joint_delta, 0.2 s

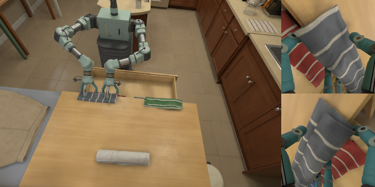R joints 104 21 -120 88 -134 63 66, 685 -115 859, 61 0 -79, -79 1 -61, 97, tips 0 -56 147, 49 28 147, -49 28 147. L joints 91 17 -97 84 -150 84 51, 685 54 860, 61 0 -79, 79 -1 61, 95, tips 0 56 147, 48 -28 147, -48 -28 147. Torso joints 258. Base. Camera 1331 276 1848, -58 2 -82, -7 99 7

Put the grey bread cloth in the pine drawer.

R500500500501499501501499t500501500i498499500m502499500 L500501500500500499499499t500499500i499501500m501500500 B500500500
